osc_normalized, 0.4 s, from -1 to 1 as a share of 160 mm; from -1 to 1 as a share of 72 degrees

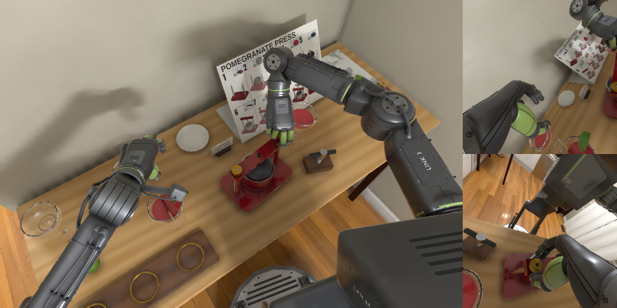R 505 -92 194, 1 3 -100, -98 22 0, 39, tips 15 20 124, 24 74 125, 7 74 125, -10 40 66, -22 39 60. L 470 262 307, 30 -10 -95, -89 32 -31, 44, tips 15 -18 124, 24 -77 125, 7 -76 125, -10 -41 66, -21 -40 59. Base. Camera 96 190 915, 48 -15 -87, -33 -94 -2

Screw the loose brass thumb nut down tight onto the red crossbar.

[0.003, -0.012, 0.001, 0.001, -0.001, 0.002, 0.53, 0.005, 0.072, -0.006, -0.003, -0.048, 0.000, -0.003, -0.051, -0.002, 0.000, 0.000, 0.000, 0.000, 0.000, 0.000, 0.001, -0.001, 0.000, 0.000, 0.000, 0.000, 0.09, 0.000, 0.000, 0.000, 0.000, 0.000, 0.000, 0.000, 0.000, 0.000, 0.000, 0.000, 0.000, 0.000, 0.000, 0.000, 0.000, 0.000, 0.000]
